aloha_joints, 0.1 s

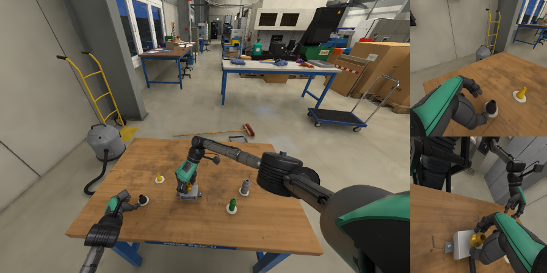R joints 58 18 -70 48 98 -81 -103, 481 -74 823, 0 0 -100, -54 84 0, 34, tips 15 22 124, 24 71 125, 6 71 125, -10 40 66, -21 39 59. L joints -9 12 -14 107 -16 -47 86, 479 168 828, 45 -43 -78, -70 -72 0, 43, tips 15 -18 124, 24 -76 125, 7 -76 125, -10 -40 66, -22 -39 60. Torso joints 346. Camera 100 -26 1416, 75 -25 -61, -30 -95 1
[-0.156, 0.216, -0.246, 1.870, -0.276, -0.818, 1.493, 0.44, 0.015, -0.018, 0.124, 0.024, -0.076, 0.125, 0.007, -0.076, 0.125, -0.010, -0.040, 0.066, -0.022, -0.039, 0.060, 1.016, 0.307, -1.221, 0.839, 1.709, -1.405, -1.790, 0.36, 0.015, 0.022, 0.124, 0.024, 0.071, 0.125, 0.006, 0.071, 0.125, -0.010, 0.040, 0.066, -0.021, 0.039, 0.059, 0.346]

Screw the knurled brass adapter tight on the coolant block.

[-0.155, 0.217, -0.246, 1.869, -0.275, -0.818, 1.493, 0.45, 0.015, -0.018, 0.124, 0.024, -0.075, 0.125, 0.006, -0.075, 0.125, -0.010, -0.041, 0.066, -0.021, -0.039, 0.060, 1.013, 0.312, -1.219, 0.848, 1.707, -1.397, -1.774, 0.34, 0.015, 0.023, 0.124, 0.024, 0.070, 0.125, 0.006, 0.070, 0.125, -0.010, 0.040, 0.066, -0.021, 0.039, 0.059, 0.346]
